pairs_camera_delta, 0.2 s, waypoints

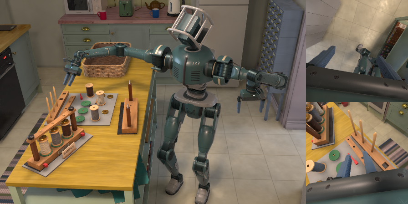R -562 -121 2133, -34 92 -17, -86 -23 44, 31. L 521 45 1753, 3 86 51, -100 4 0, 110. Base. Camera 1179, -3 -85 -52

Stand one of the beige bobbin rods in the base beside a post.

R: position x=-53 y=+2 z=+4 rotation rx=+1.5 ry=+16.3 rz=+9.1 | L: position x=+0 y=+0 z=+0 | base forward=+0 left=+0 turn_left=+0.0
